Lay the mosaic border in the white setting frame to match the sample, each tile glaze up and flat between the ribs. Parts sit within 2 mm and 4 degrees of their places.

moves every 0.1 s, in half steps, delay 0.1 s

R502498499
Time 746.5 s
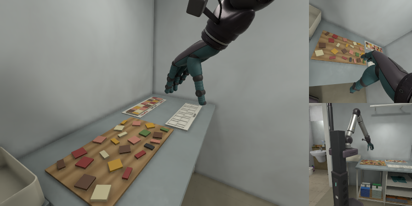C520 R523525338500600500441500581096t515488623i521606624m504606625r487607622l472604602e563401272

Rm500498500
Ri498500500m500481499r500489501l500498501
Ri496500500m500456485r500458494l502476507
R501500497i495500500m502444462r502436467l506446496
Rm502458456r503448447l507438468
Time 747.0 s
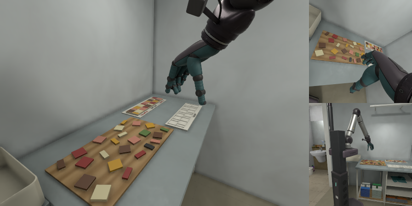C520 R523525338500600500441500581087t515488623i518605624m504573618r487578620l473590608e563401272

Ri498500500m502481468r502475456l504461454
Rl502488462
Rm500499494l500500484
Rm500500495r500501495l501500495
B501498501
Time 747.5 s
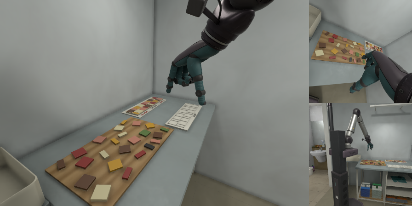C520 R523525338500600500441500581072t515488623i516605624m506543577r490539570l478538561e562401272

B503492504
Rl500501499 B507484509
B511476514
B514469518
B517462522
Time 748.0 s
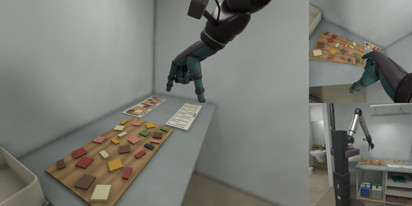C520 R524525343500600500439500579072t515488623i516605624m506543574r490540566l479539560e565401277

B520455526
B522450529
B524446531
B526442533
B528439535
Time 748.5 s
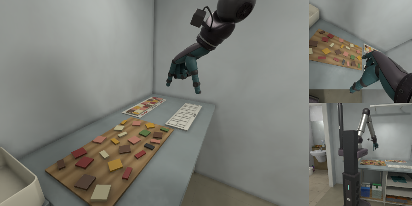C520 R526525362500600500431500572072t515488623i516605624m506543574r490540566l479539560e573401299

B529437537
B530436538
B530435537
B529436536
B528439536
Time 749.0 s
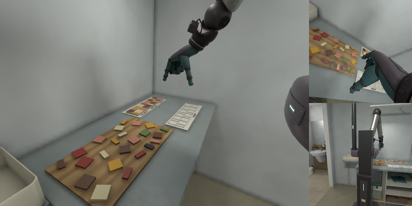C520 R525525388500600500421500562072t515488623i516605624m506543574r490540566l479539560e581401332

B527442534
B525445532
B522450529
B520455526
B517461522
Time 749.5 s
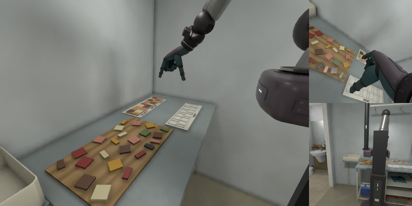C520 R522525410500600500415500552072t515488623i516605624m506543574r490540566l479539560e584401361

B514468518
B511476514
B507484510
R501498496 B504491506
hold
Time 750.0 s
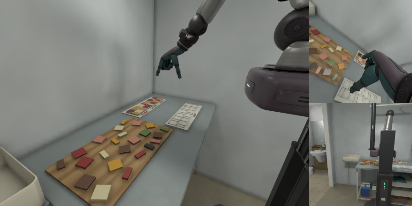C520 R520525420500600500412500547072t515488623i516605624m506543574r490540566l479539560e584401377

hold
hold
R491506490t500511501i500489501
R479514481500498500500
R459528463500496500500t500513501i500486501
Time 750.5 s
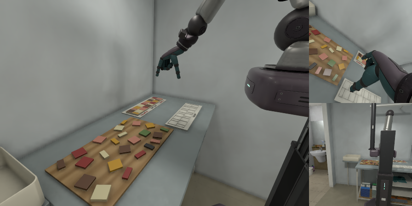C520 R519525419500600500412500547063t515493624i516599625m506543574r490540566l479539560e584401377

R444540451500496500500t500512500i500488500
R427550437500496500500t500507500i499494500
R418556430500494500500t500505500i500495500
R413560425501494502500t500502500i500497500
R412562423503494501500t500510500i500490500m500500499r500500498l500500499
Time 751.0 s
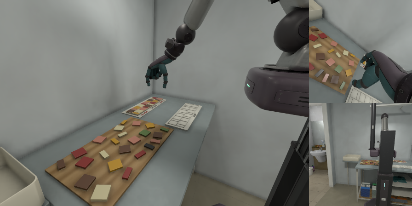C520 R504536406501600499410501543043t515507624i515586625m506543574r490540566l479539560e565406372

R412564423503494501500t500502500i500497500m501500500r500500499l501500500
R411564422501494502500t500501500i500501500m500500501r501500500
R412566423500494500500m500500501r500500501l500500501
R412566423500494500500
R413566425500494500500
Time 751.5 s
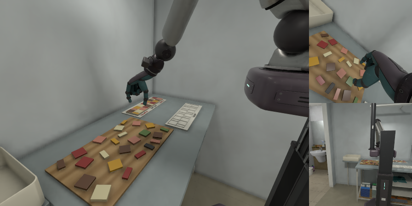C520 R483551389501600500408501539038t515510624i515583625m506543575r490540566l479539560e542419357

R413566425501494502500
R415568425501494502500
R415568425501494502500
R415570427501492502500
R416572429
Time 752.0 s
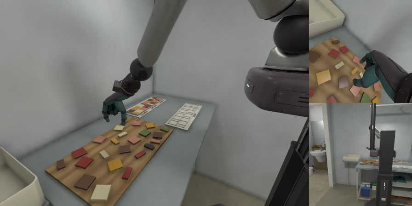C520 R463566372501600500406501535039t515510624i515583625m506543575r490540566l478539560e528436343

R418574430499494503500
R420574429499494503500
R429570437498494501500
R441564448500494500500
R459554463
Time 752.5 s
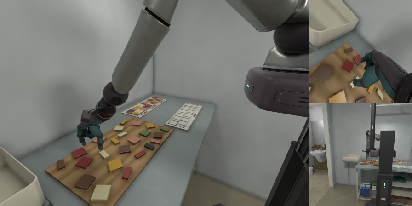C520 R445583356501600500405501530039t515510624i515583625m506543575r490540566l478539560e520457335

R473546475
R485532486
R494522496
R500510500
hold
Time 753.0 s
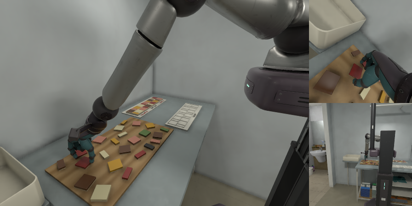C520 R439592352501600500404501529039t515510624i515583625m506543575r490540566l478539560e518469332

hold
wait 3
R505496503
hold
hold
hold
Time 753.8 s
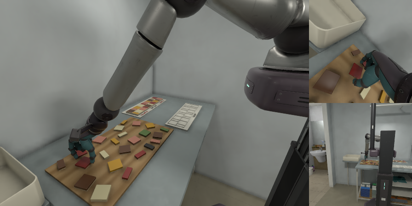C520 R440592352500600500404500529039t515510624i515583625m506543575r490540566l478539560e518469332

R503512501t500504500i500496500
R503524501t500505500i500495500
R503524501t500505500i500495500
R503514501501498502500t500504500i500495500
Rt500504500i500495500
Ri500495500
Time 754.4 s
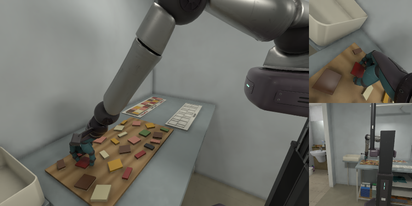C520 R440596352500600500404500528031t515515624i515578625m506543575r490540566l478539560e517473332

Rt500504500i500495500
Rt500501500i500499500
Rt500505499i500495499m500500499r500500499l501500499
Rt501510498i501491498m500500497r500500497l501500497
Rt501512498i501489498
R503498501m500500497r500500497l501500497
R505486503i501488498m500500497r500500497l501500497
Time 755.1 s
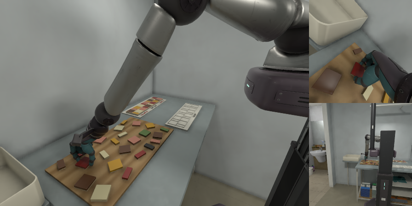C520 R440596352500600500404500528026t515518624i515574625m506543572r490540564l479539558e517473332

R509470510m500500497
R527458531498502501500m500500497r500500497l500500498
R548454556t500512498m500500497r500501497l500500498
R568462581500504500500
R578468592500504500500m500500497r500501497l500501498
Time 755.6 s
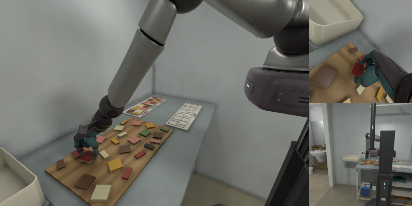C520 R444590357500600500404500529026t515518624i515574625m506544568r490540560l479539554e518466335

R585476599500504500500e505452559
R585480601500504500500m500500497r500501498e505460566
R587484600e505466568
R587486600500504500500m500501498r500501499l500501499e508470575
R587488600e509476579
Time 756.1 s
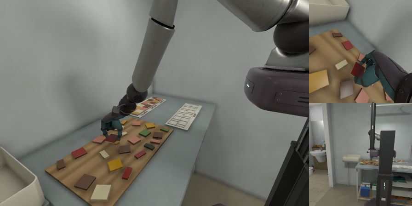C520 R462585379499600500405499531026t515518624i515574625m506544564r490541557l479540552e519454348

R585490601500504500500e511478580
R585492601499504498500m500501500r499502499e513484584
R585492601e516490587
R588494602498504501500
R588496602500504500500
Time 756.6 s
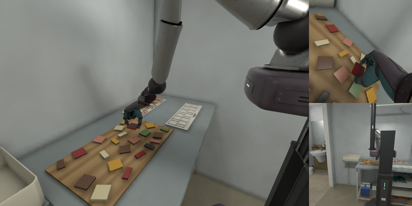C520 R480583401500600500406500534027t515518624i515574625m506545563r490543556l478541551e521450366

R588496602500504500500
R585496601500504500500
R587496600e534502586
R587498600500504500500e535508581
R587498600500504500500e539510580
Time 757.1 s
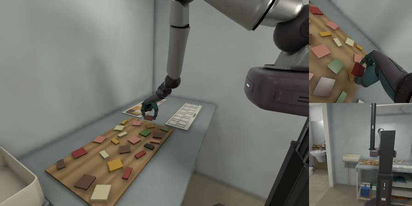C520 R499582424500600500407500537027t515518624i515574625m506545563r490543556l478541551e528449386

R588498602500504500500e543510581
R587500600500504500500e547514579
R587500600500504500500e547516575
R585500601500504500500e549520572
R585502601500504500500e547524567
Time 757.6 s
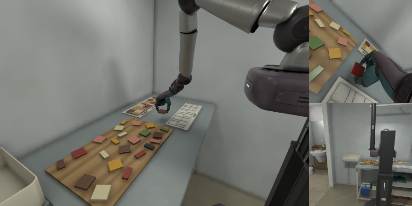C520 R518583447500600500408500540027t515518624i515574625m506545563r490543556l478541551e537451404

R587504600500504500500
R587504600500504500500
R587502600500504500500
R585504599
R585506599500504500500
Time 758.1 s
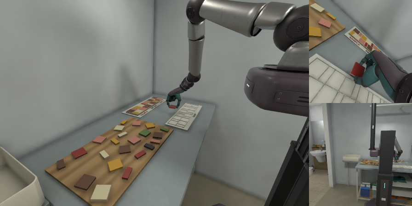C520 R537584470500600500409500542027t515518624i515574625m506545563r490543556l478541551e549457418

R587506598
R587508598502504499500
R587510598503504501500
R584512597503504501500
R581514594500504500500
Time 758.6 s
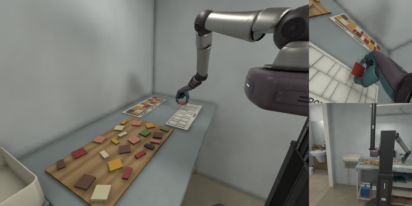C520 R556586493500600500410500544027t515518624i515574625m506545563r490543556l478541551e562468430

R571514584500504500500
R561516571
R547518554
R535518537503502501500
R522514522
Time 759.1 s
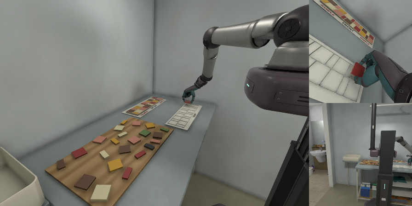C520 R572590511500600499411500546027t515518624i515574625m506545563r490543556l478541551e576482437

R512510511
R505506503
R502502499
hold
hold
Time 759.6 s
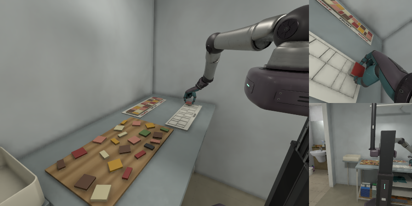C520 R575592514499600500412499547027t515518624i515574625m506545563r490543556l478541551e580487438

hold
hold
hold
R499498496
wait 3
R500502494
R500508494499500498500
R500510494
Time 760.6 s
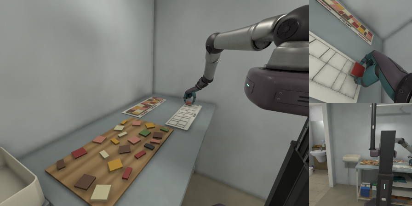C520 R574593514499600500412499547027t515518624i515574625m506545563r490543556l478541551e580487438

R501508496
R501504496
hold
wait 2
R501498497
hold
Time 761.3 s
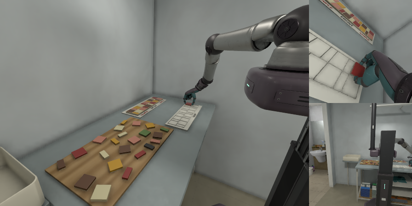C520 R574595513500600500412500547027t515518624i515574625m506545563r490543556l478541551e580488438

hold
R501500497t501506499i501494499
R502502499t500501500i500499500
Rt500498500i500502500
Rt500496500i500504500
R501496497t500492500i500509500m500499503r500499502l500499502
R501494496i500509500m500499506r501496503l501497503
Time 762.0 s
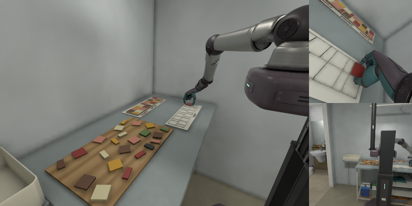C520 R574595514500600500412500547032t515515624i515577625m506545563r490543556l478541551e580489438

R498480494t500496500i500505500r500499505l501498505
R492468488m500500506r500499503
R472456467500502500500m500500505r500500506
R452456438500504500500m500499505r500499505l500500502
R432460413
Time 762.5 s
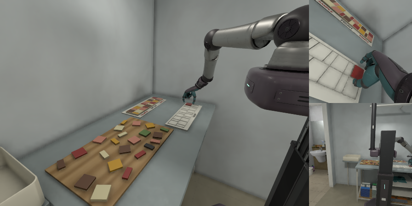C520 R572590510500600500412500548040t515509624i515584625m506544572r490540563l479539556e577483437

R423468399500506500500r500500502l500500502
R419476394500506500500
R417480392500506500500r500500501l501500502
R417484392498504501500
R417488392498506501500
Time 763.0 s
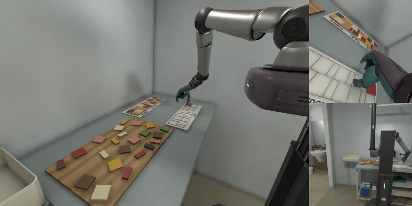C520 R554584488500600501414500552039t515509624i515584625m506543574r490540566l479539559e560464428

R417490392
R416492391500506500500e435460435
R417492392500506500500e435466431
R417494392500506500500e436470426
R417494392499506498500e439474423
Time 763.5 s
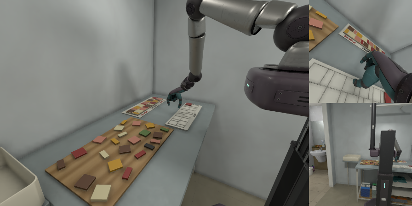C520 R535582464500600500417499556039t515509624i515584625m506543574r490540566l479539560e546454415

R417496392499506498500e439478417
R417496392500506500500e440484412
R417498392500506500500e443490407
R417498392e444492400
R417500392500506500500e449496395
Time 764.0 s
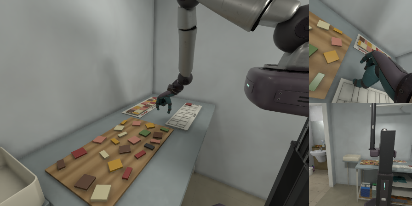C520 R516581440500600500420500560039t515509624i515584625m506543574r490540566l479539560e533449396

R417500392500506500500e454498391
R417500394500506500500e461500386
R417502394500506500500e466506383
R417504394500506500500e471510379
R417504394500506500500e478516379
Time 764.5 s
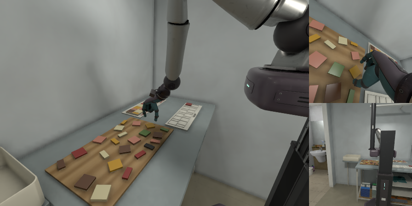C520 R497582416500600500423500563039t515509624i515584625m506543574r490540566l479539560e523448371

R417504394500506500500e485518377
R419506394e491524377
R419508394500506500500e498532377
R417508394501506502500e504538377
R418510396501506502500e510548377
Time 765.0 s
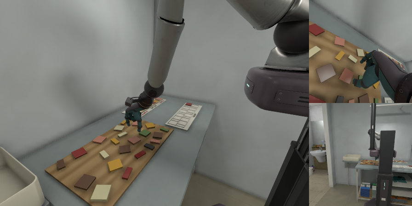C520 R478583392501600500426500567039t515509624i515584625m506543574r490540566l479539560e520453344

R418512396500506500500e516556381
R420516398500506500500
R430518407
R441520420501504502500
R456520441
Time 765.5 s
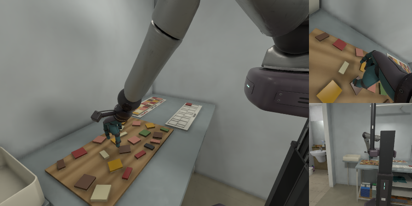C520 R460587370500600500428500570039t515509624i515584625m506543574r490540566l479539560e523465318

R467522458500502500500
R482520476
R493516492
hold
hold
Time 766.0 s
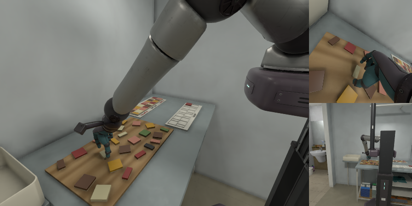C520 R454592363501600500429500571039t515509624i515584625m506543574r490540566l479539560e525475311

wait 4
R505498503
hold
hold
hold
R503514501t500505500i500495500
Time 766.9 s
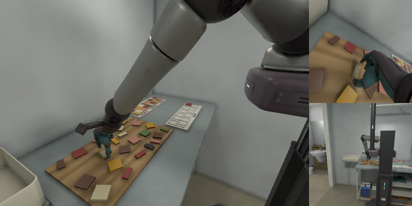C520 R454592363500600500429500571039t515509624i515584625m506543574r490540566l479539560e525475311

R503526501
R505526503t500505500i500495500
Rt500504500i500495500
Rt500503500i500495500
Rt500504500i500495500
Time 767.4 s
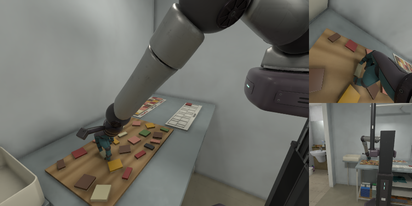C520 R455596363500600500429500571030t515515624i515577625m506543574r490540566l479539560e525479311

Rt500504500i500495500
Rt500501500i500499500
Rt501505499i501495499m500500499r500500499l500500499
Rt501509499i501491499m500500497r500500497l500500497
Rt501511499i501489498
R503496501t501512499i501488498m500500497r500500497
R503484503i501488498m500500497r500500497l501501497
R509470510m500500497
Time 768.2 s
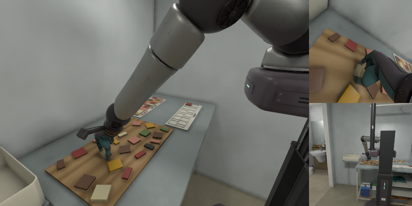C520 R455596363500600500429500571026t515517624i515574625m506543571r490540563l479539557e525479311

R528458533m500500497r500500497
R551454561498496501500m500500497r500500497l500500498
R570460587
R582468597500494500500m500500497r500501497l500500498
R586476603500494500500e481434605
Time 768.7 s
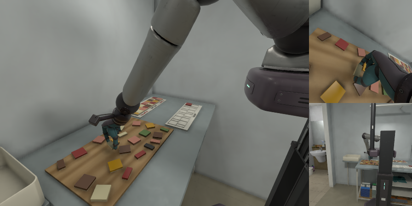C520 R462588372500600500428500570026t515517624i515574625m506543566r490540559l479540553e523466319

R588480604500492500500
R588484604t500512498m500501498r499501499l500501499
R589486606500494500500
R587488606500494500500
R587490606500492500500m500501500r500502499l500501499
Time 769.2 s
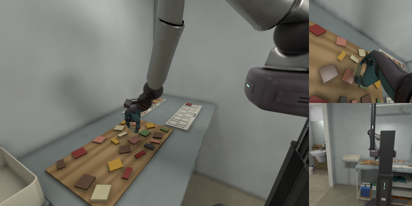C520 R481584395500600500425500566026t515518624i515574625m506544563r490541557l478541551e520453344

R589492606498494501500e514484626
R589494606498494501500e521488623
R589496606498494501500
R589496606500494500500
R590496608500494500500
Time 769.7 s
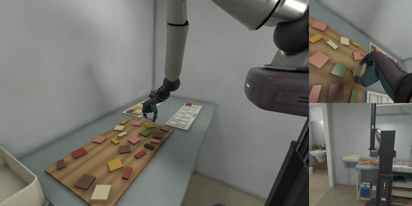C520 R500583419500600500422500562027t515518624i515574625m506545563r490543556l478542550e523449373

R589498606500494500500e547504611
R589500606500494500500e551508605
R589500606500494500500e553512598
R589500606500494500500
R589502606501494502500
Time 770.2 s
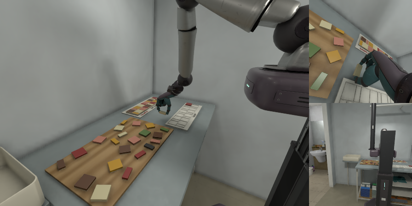C520 R520582443500600500419500558027t515518624i515574625m506545563r490543556l478542550e534450398

R589504606501494502500
R589504606500494500500
R588506604500494500500e561534571
R586506604500494500500e558538563
R588508604500494500500e560546561
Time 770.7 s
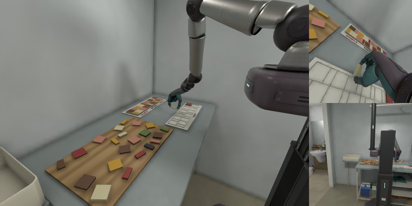C520 R539583468500600500416500554027t515518624i515574625m506545563r490543556l478542550e548455417

R586508604500494500500e563548557
R588512602500494500500e565560557
R585514599501494502500
R578518590503494501500
R568518579
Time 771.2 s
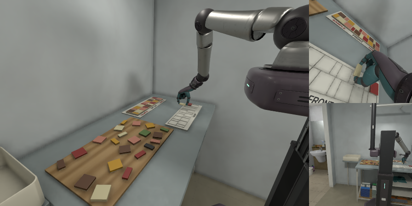C520 R558586491500600499413500550027t515518624i515574625m506545563r490543556l478542550e562467430

R553520561502496499500
R540520544
R524518528
R511514513
R506508504
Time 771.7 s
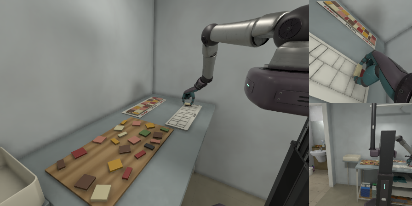C520 R570591505500600500412500547027t515518624i515574625m506545563r490543556l478542550e573479436

R502502499
hold
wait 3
R498498494
hold
hold
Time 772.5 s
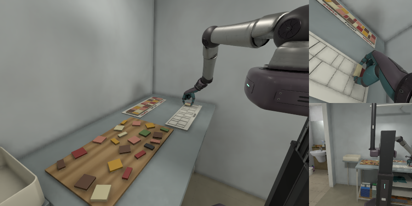C520 R570592506500600500412500547027t515518624i515574625m506545563r490543556l478542550e574480436

hold
R499502498
R501508497
R501510497
R501508497
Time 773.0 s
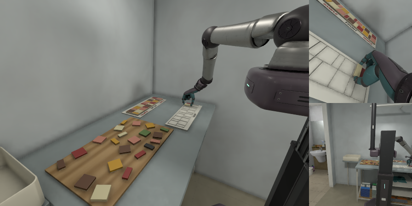C520 R570593505500600500412500547027t515518624i515574625m506545563r490543556l478542550e573481436

R501506497
hold
hold
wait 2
R501500497t501506499i501494499
R501502497t499500500i500499500
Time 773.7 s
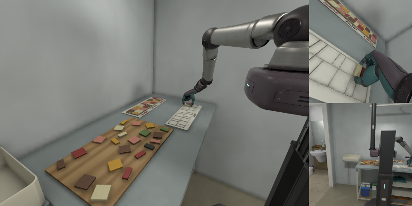C520 R570595505500600500412500547027t515518624i515574625m506545563r490543556l478542550e574482436

Rt500498500i500502500
Rt500496500i500504500
R499496498t500492500i500509500m500499503r500499502l500499501
R499492498t501493500i500509500m500499507r500497503l501498505
R499480496t501496500i500506500m500498507r500499505l500499504
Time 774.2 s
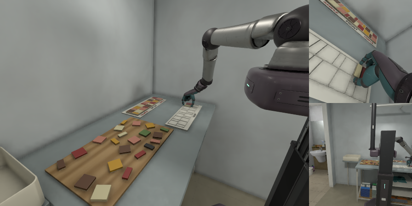C520 R570595505500600500412500547036t514511624i515581625m506544565r490542557l478541551e574482436

R494468489500498500500m500499507r500499503l501498504
R478458465500494500500t500501500r500500502l500499504
R457454438500490500500m500501503r500501504l501499504
R438458413500486500500r500500504l500501503
R429466399500484500500m500500501l501500502
